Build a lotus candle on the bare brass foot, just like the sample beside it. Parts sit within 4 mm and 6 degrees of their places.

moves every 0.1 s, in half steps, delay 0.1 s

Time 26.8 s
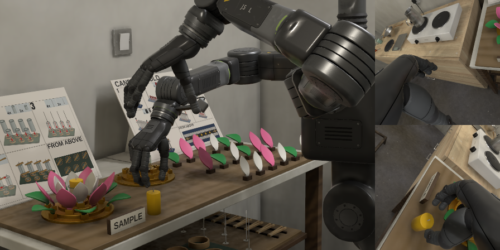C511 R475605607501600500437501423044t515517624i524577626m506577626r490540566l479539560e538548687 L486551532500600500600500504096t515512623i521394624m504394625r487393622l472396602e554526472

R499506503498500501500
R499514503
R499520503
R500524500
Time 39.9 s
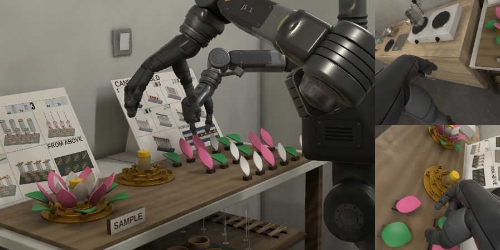C511 R507598713501600498430500429025t515518624i515573625m506544574r490540566l479539560e598550731 L486551533500600500600500504096t515512623i521394624m504394625r487393622l472396602e554527472

R523552516499490498500
R509552506
R501544502r501500500
R500534500
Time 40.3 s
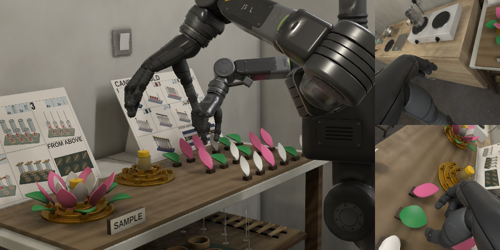C511 R513607717502600498436500423024t515519624i515574625m506544575r489540566l479539560e601553731 L486551533500600500600500504096t515512623i521394624m504394625r487393622l472396602e554526472

R500518500
R500506500
hold
hold
hold
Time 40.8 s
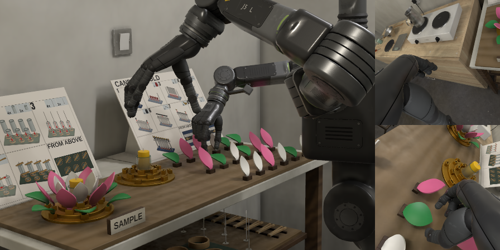C511 R514612716502600498436500423024t515519624i515574625m506544575r491540566l479539560e601555731 L486551533500600500600500504096t515512623i521394624m504394625r487393622l472396602e554526472

R498500501
R497500499
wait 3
R498504501
R500510500
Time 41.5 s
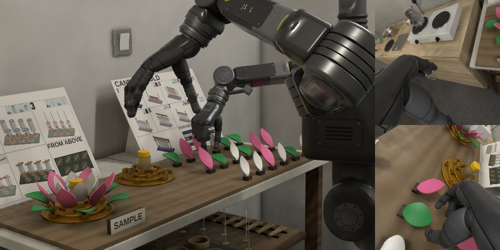C511 R513612716502600498436500423024t515519624i515574625m506544575r491540566l479539560e601555731 L486551533500600500600500504096t515512623i521394624m504394625r487393622l472396602e554526472

R500520500503498501500
R500528500
R501532497
R504530495
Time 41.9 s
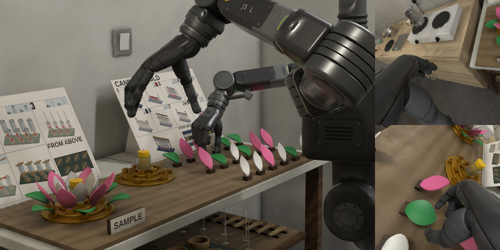C511 R513617716502600499437501422024t515519624i515574625m506544575r491540566l479539560e600557731 L486551533500600500600500504096t515512623i521394624m504394625r487393622l472396602e554526472

R512524489e513502501
R518518488e518496502
R520510486
R517504486
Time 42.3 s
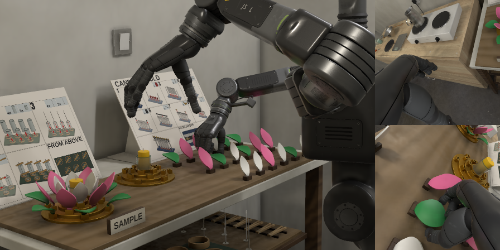C511 R516622714502600499437501422024t515519624i515574625m506544575r491540566l479539560e602558731 L486551533500600500600500504096t515512623i521394624m504394625r487393622l472396602e554526472

R510502490
hold
hold
Rt500503500i500497500
Rt500505500i500495500
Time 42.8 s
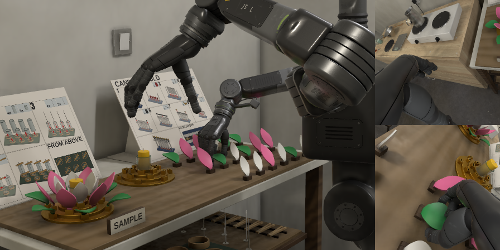C511 R518622712502600499437501423024t515519624i515574625m506544575r491540566l479539560e604558731 L486551533500600500600500504096t515512623i521394624m504394625r487393622l472396602e554526472

Rt500505500
Rt500504500i500495500
Rt500499500i500499500
Rt500503499i500495499m500500499l500500499
Rt500507498i500493498m500500497r500500497l500500497
R498496501
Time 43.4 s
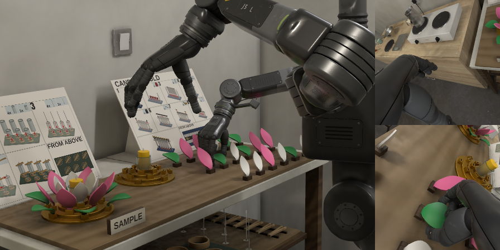C511 R518622712502600499437500422018t515523624i515569625m506544574r491540566l479539560e604558731 L486551533500600500600500504096t515512623i521394624m504394625r487393622l472396602e554526472

R498494501m500500497r500500497l501500497
R498488501m500500497r500500497l501500498
R500484500m500500497l500500498
R500476500m500500497r499500497l500500498
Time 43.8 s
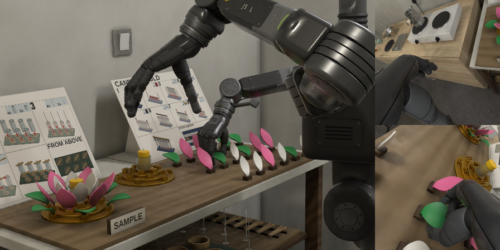C511 R518621712502600499437501422015t515526623i515567625m506544570r491540562l479539556e604557731 L486551533500600500600500504096t515512623i521394624m504394625r487393622l472396602e554526472

R498468501
R498456501m500500497r500501498l500501498
R500448500
R498442501
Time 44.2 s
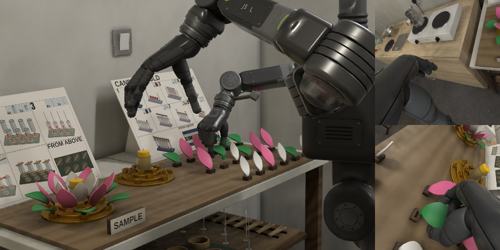C511 R518615712502600499437500422015t515526623i515567625m506544567r490540559l479540554e605555731 L486551533500600500600500504096t515512623i521394624m504394625r487393622l472396602e554526472

R499442503m500501498r499501499l500501499
R499448503
R500460500
R500476500
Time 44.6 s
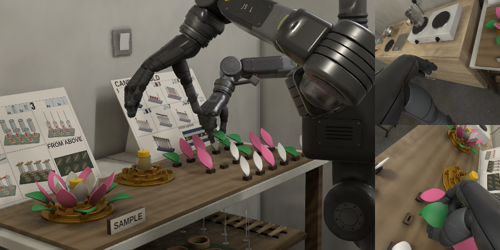C511 R518603712502600499437501422015t515526623i515567625m506545564r490541558l478541552e606552732 L486551533500600500600500504096t515512623i521394624m504394625r487393622l472396602e554526472

hold
R498498501
hold
hold
R488500501500506500500
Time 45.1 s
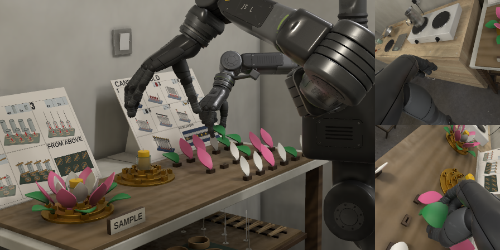C511 R518600712502600499437501422015t515526623i515567625m506545564r490541558l478541552e606551732 L486551533500600500600500504096t515512623i521394624m504394625r487393622l472396602e554526472

R476498500498514501500e493492500
R456498499498526501500
R436496498501538502500
R414498496501550502500
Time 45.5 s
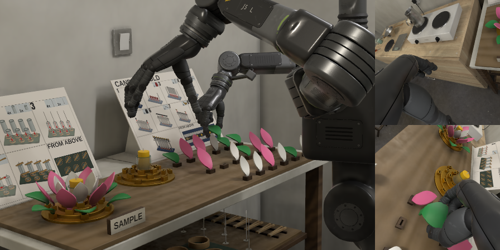C511 R513600712501600498430500429015t515526623i515567625m506545564r490541558l478541552e604550732 L487551533500600500600500504096t515512623i521394624m504394625r487393622l472396602e554527472

R400498496501560502500
R390500496501564502500
R387498495502566503500e423480480
R395502495502564503500e420476475
